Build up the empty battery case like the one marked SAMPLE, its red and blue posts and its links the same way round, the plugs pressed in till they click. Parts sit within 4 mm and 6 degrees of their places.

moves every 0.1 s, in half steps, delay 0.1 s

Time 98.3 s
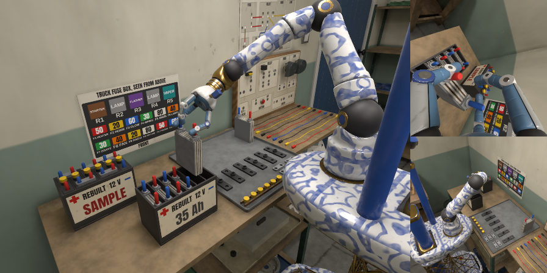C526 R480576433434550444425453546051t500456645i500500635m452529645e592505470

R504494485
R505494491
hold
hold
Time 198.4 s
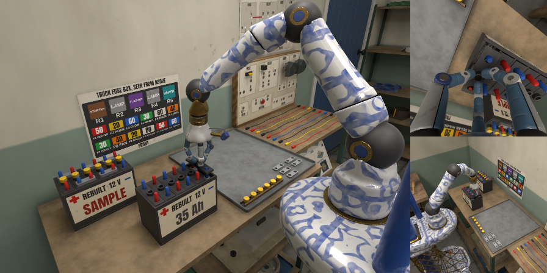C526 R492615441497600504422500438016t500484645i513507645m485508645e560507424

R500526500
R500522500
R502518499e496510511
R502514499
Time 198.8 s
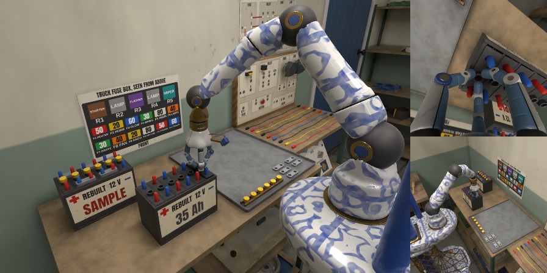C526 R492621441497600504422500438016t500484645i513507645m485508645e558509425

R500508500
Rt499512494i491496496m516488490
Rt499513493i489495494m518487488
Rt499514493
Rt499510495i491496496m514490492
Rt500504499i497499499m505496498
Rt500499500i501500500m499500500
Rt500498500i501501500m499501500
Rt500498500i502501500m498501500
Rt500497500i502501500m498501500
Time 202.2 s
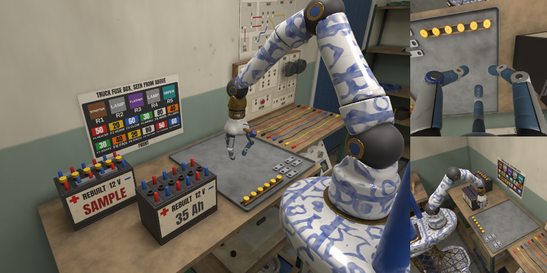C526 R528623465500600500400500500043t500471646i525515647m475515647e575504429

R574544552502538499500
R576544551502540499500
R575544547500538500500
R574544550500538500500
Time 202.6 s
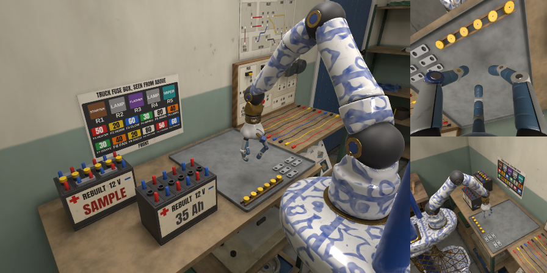C526 R545633476500600500404500529043t500471646i525515647m475515647e579508435

R574544550502538499500
R574544550502538499500
R574544550502538499500e530534537
R574544550502538499500
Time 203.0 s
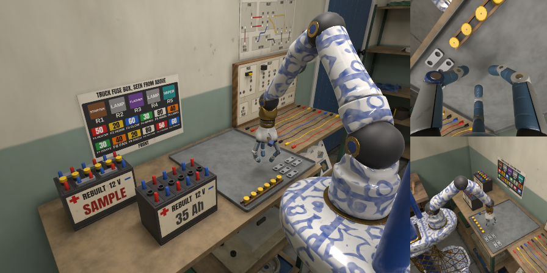C526 R561643487500600500417500555043t500471646i525515647m475515647e584514443

R573542548502538499500
R560536540500532500500
R545526530500522500500
R525514517503512501500
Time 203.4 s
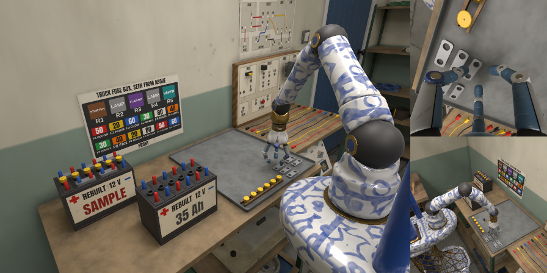C526 R575651497500600499433501574043t500471646i525515647m475515647e591523450

hold
hold
hold
R498498501500484500500t500502500i497498500m503498500
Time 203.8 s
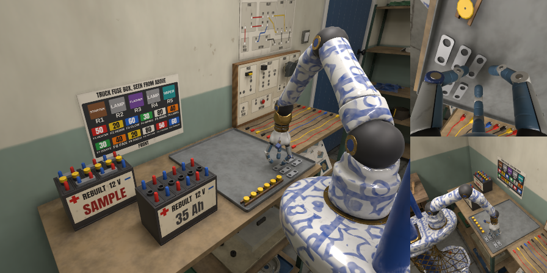C526 R577652498500600501436499577043t500471646i525515647m475515647e592524451

R497498499500464500500t500504500i495497500m504497500
R497498499500448500500t500504500m504497500
R497500499500438500500t500504500m504498500
R497500499502434499500t500502499i496498498m504498498
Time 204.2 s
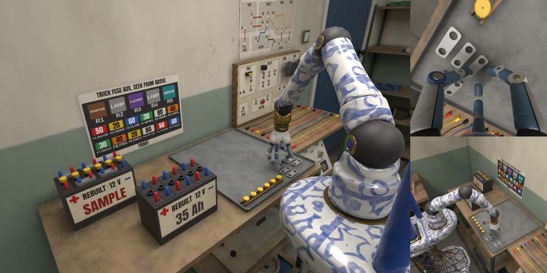C526 R577652498500600500416500554034t500475646i521512647m478512647e594524452

R497498497502434499500t500507498i490494496m510494496
R497498497500434500500t500501500i498499499m502499499
R499498498500438500500t500505499i494496498m507496498
R500498500500448500500t500498501i505503502m496503502
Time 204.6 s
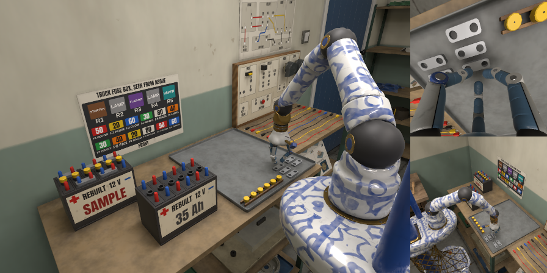C526 R576652497500600500400500507022t500479645i515509644m484509644e599525452

R497498499500462500500t500498501
R497500499500478500500
hold
hold
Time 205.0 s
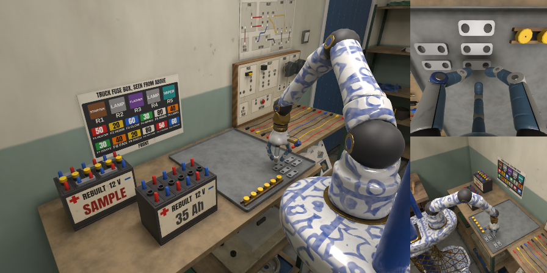C526 R576652497500600500401500483028t500478646i519511646m482511646e601526452

hold
R503516503
R506532504
R506532504
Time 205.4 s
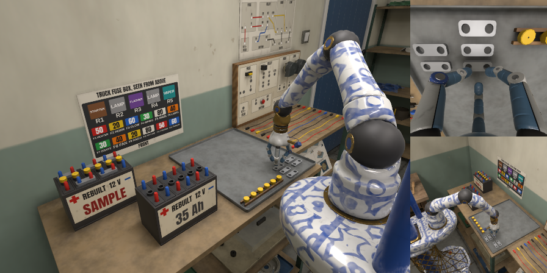C526 R577654497500600500402500483029t500477646i520511646m481511646e602527453

R501522502
R495510504
R492502510
R489500514
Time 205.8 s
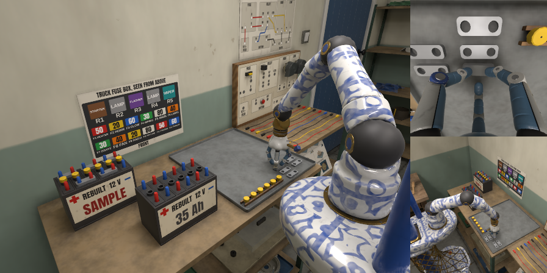C526 R576658499500600500401500483029t500478646i519511646m481511646e601531455

R488500512
R493498508500500500500i501501501
R497496503t500499501
R500486500
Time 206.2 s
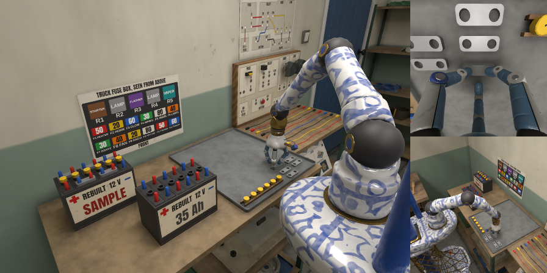C526 R575658501500600500402500483029t500478646i520511646m481511646e600532456

R499480498
R501486497
Rt500501500
R501498502
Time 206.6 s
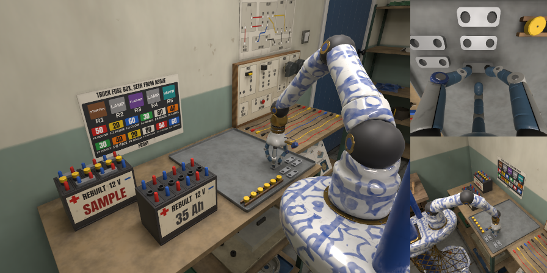C526 R575655500500600500401500483030t500477647i520512647m481511646e600530455

hold
R500500500500504500500t500498500i502501500m497501501
R500498500500518500500t500493500i505503500m494503501
R501496497500534500500
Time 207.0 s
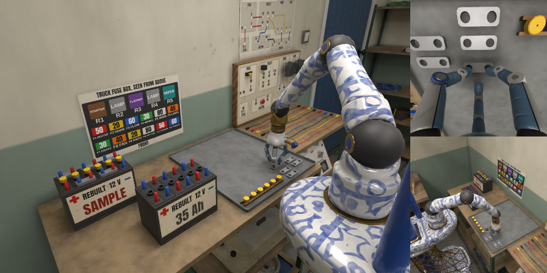C526 R575655501500600500401500484030t500477647i520512647m481512646e600530455

R501494497500550500500
R501494497500562500500
R500494496500564500500
R500492496500566500500
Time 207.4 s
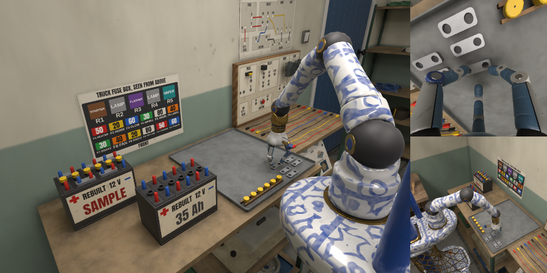C526 R575654500500600500403500525042t500471647i525514647m475514647e597528454

R503492497498566501500
R501494497498564501500
R501494497500552500500
R501494497500538500500
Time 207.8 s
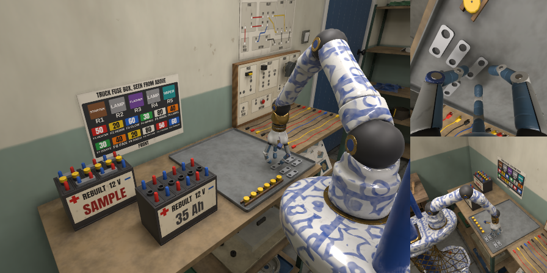C526 R575653499500600500423500564042t500471647i525514647m475514647e592526452

R500496500500522500500
R500500500
hold
hold
R502516499
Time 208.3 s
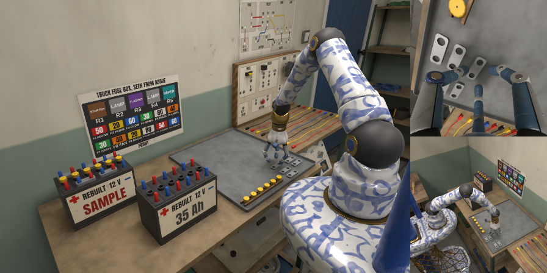C526 R575652499500600501436500577042t500471647i525514647m475514647e590525452

R503532501
R503536501
R502528499
R499514498500500500500
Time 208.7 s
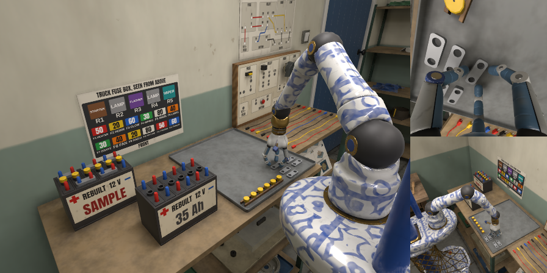C526 R576657499500600500436500577042t500471647i525514647m475514647e590529454

hold
R500502500
Rm500501500
Rt500504500i497498500m503499500
Rt500509500i492495500m508496500
Rt500513500i489494500m511494500
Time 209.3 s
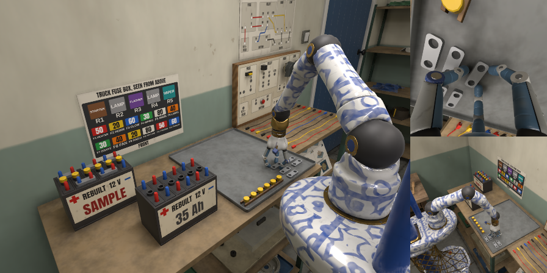C526 R575659499500600500436500577042t500471647i525514647m475514647e590530455

Rt500513500i489493500m511493500
Rt500503499i498498499m504497499
Rt500508495i493493495m507493495
Rt500515492i486488490m514489490
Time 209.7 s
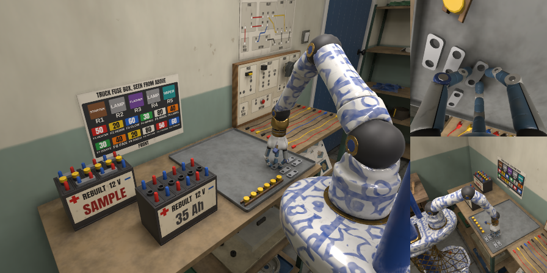C526 R576659499500600500436500577028t500477649i517512649m483512649e590529454

Rt500520490i482486487m517486487
Rt500519491i483488489m516488489
Ri489489492m510489493
Ri494489495m506489495
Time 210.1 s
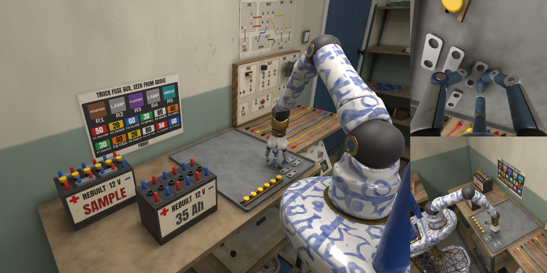C526 R575659499500600500436500577016t500477647i507510642m493510642e590530455

R500500500i495489496
R500494500
R500488500i496488495m505488495
R500480500i492489493m508489494
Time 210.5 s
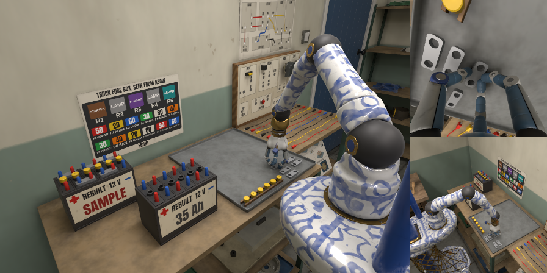C526 R576659499500600500436500577015t500478647i506510643m493510642e590529454

R500472500
R499464498
R494452496
R485442491
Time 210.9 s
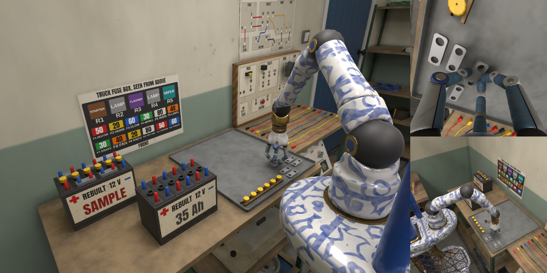C526 R575653499500600500436500577015t500478646i506511643m493511643e590525452

R462440476
R438444460500500500500
R425452451e469460461
R422456450501500502500
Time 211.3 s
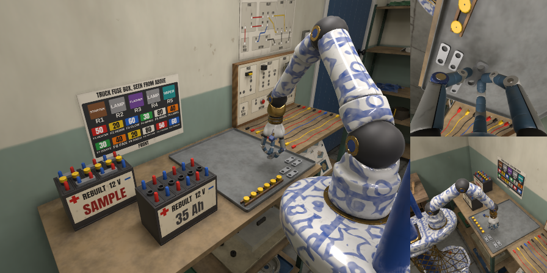C526 R567641494500600501436499577015t500478646i506511643m493511643e587516445

R420458451
R418458447
R418460447
R422460450501500502500
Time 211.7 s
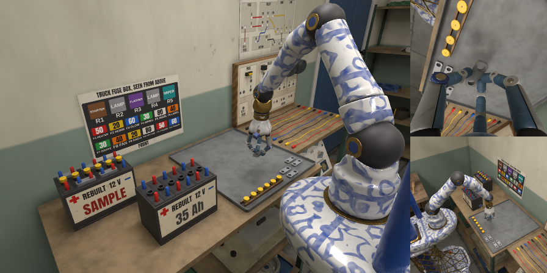C526 R550631483499600502436498577015t500478646i506511643m493511643e579508436

R420458451
R419458449
R419460449501500502500
R421460448
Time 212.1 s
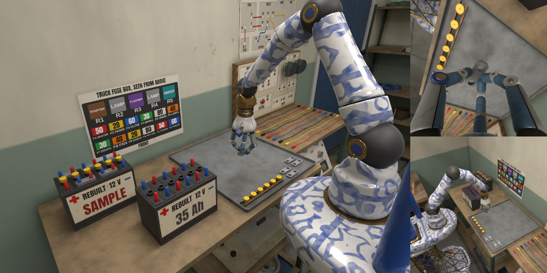C526 R532622472498600503436497577015t500478646i506511643m493511643e572503427

R422460450501500502500
R420462451
R417466448501500502500
R416474446
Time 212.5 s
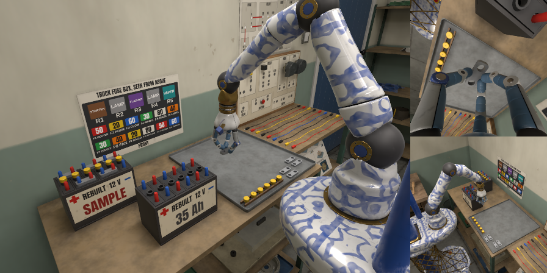C526 R515614461498600504436495577015t500478646i506511643m493511643e566501419

R416482446501498502500
R413490445
R412496444501500502500
R413500445502500504500
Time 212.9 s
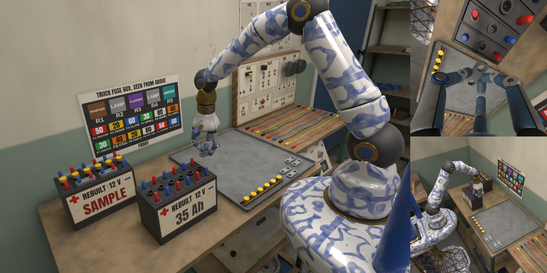C526 R496610450497600505436494576015t500478646i506511643m493511643e558502415

R413502445
R413504445502500504500
R413504445
R414504447
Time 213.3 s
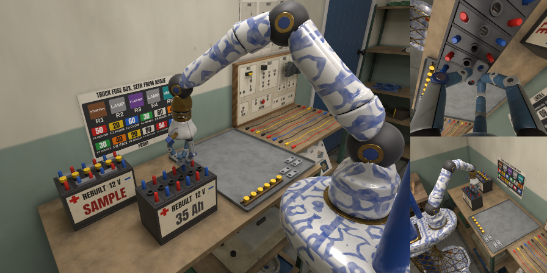C526 R476610438496600506436492576015t500479646i506511643m493511643e546508411

R416504446503500501500
R416504446503500503500e450544481
R430502453
R450502468
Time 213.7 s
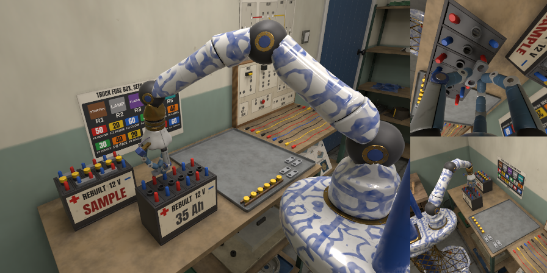C526 R457611426495600508436491576015t500479646i506511643m493511643e534517407

R473500484
hold
R500498500
hold
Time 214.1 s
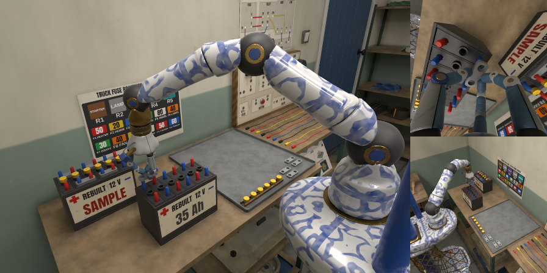C526 R450612422494600508436490576015t500479646i506511643m493511643e530522405

R500498500501500502500
R502498499503500503500
R502498499507500506500
R502502499
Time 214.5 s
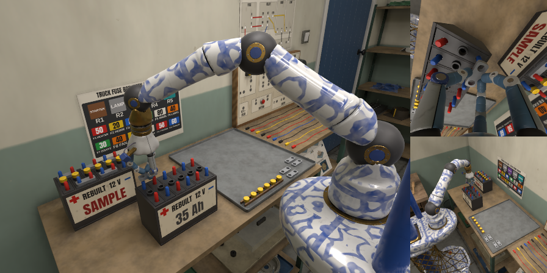C526 R450612422493599509436489576015t500479646i506511643m493511643e530521404

R502506499
R500510500
R500512500
R500514500
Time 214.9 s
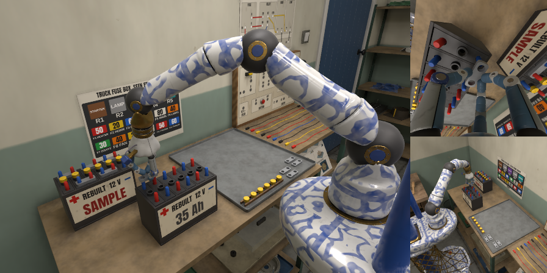C526 R450613422491599511437486576015t500479646i506511643m493511643e531520403

R500514500
hold
R502500499
hold
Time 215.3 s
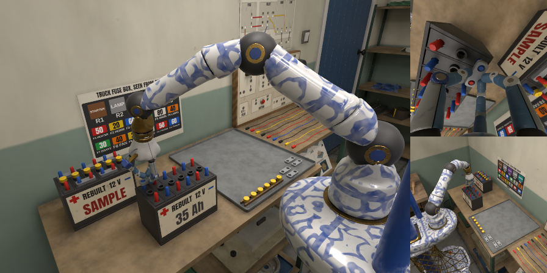C526 R450616422491599511437486576015t500479646i506511643m493511643e530522404

hold
R501512502
R501524502
R500524500
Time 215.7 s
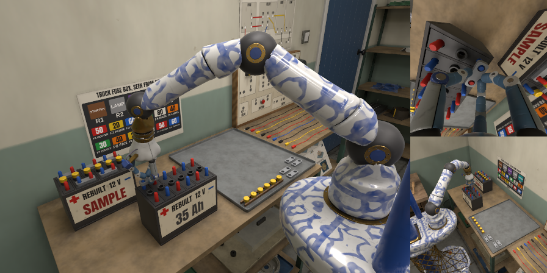C526 R450617422491599511437486576015t500479646i506511643m493511643e530522404

R500518500
R500510500
hold
hold
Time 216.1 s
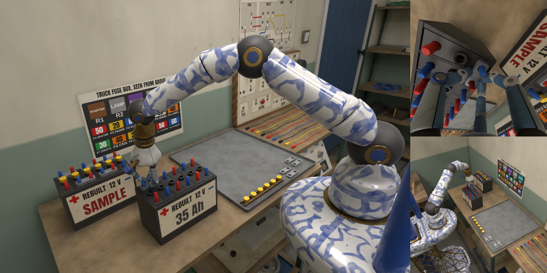C526 R450621422491599511437486576015t500479646i506511643m493511643e528523404

Rt500514494i493492494m507492494
Rt500506498i502497499m498497499
Rt500497500i512503502m488503502
Rt500493501i516505504m484505504
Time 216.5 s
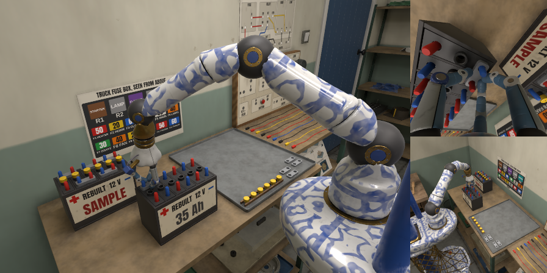C526 R451621422492599511437486576016t500479646i506512643m493512643e528523404

Rt500492501i517505504m483505504
Rt500492502i513501503m486501503
Rt500492502i505499501m495499501
Rt500492502i501498500
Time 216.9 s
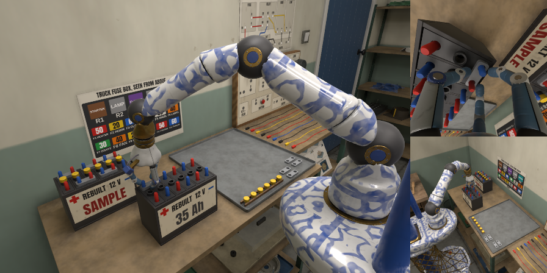C526 R450621422491599511437486576038t500476645i523516647m476516647e528523404

R502494499499500498500m502499499
R502480499497500497500t500493502
R498464501492500493500t500498501
R498454501483500488500t500503500
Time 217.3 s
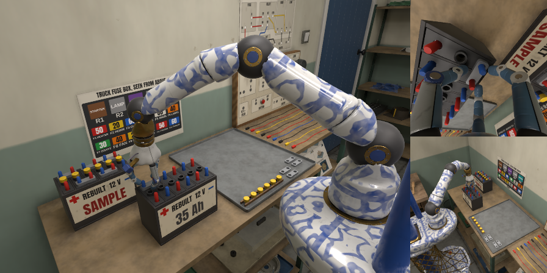C526 R450619422493599510436487576043t500468647i525514647m475514647e529523404

R499464503483500486500t500504499
R499484503
R500496500
Rt500501500
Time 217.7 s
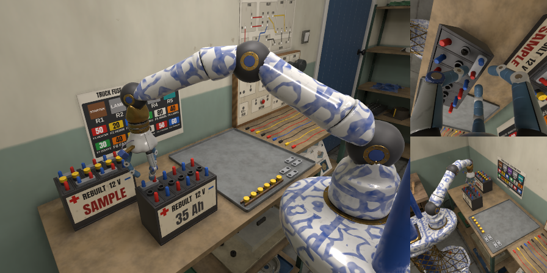C526 R450612422500600501436500577041t500471647i525514647m476514646e527527407

hold
R512498508t500499500i501500500m499501500
R534496522
R560494539
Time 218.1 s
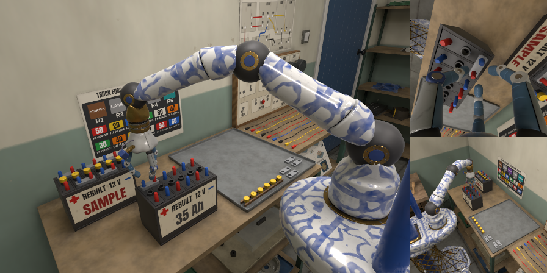C526 R451612422500600501436500577040t500472647i525514647m476514646e528526407

R581496551
R590498556
R590498556
R590498557
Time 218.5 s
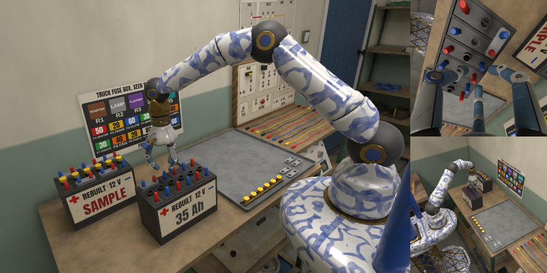C526 R467611432500600501436499577042t500471647i525514647m475515646e539515412

R591498559
R589498558
R589498558
R588502556
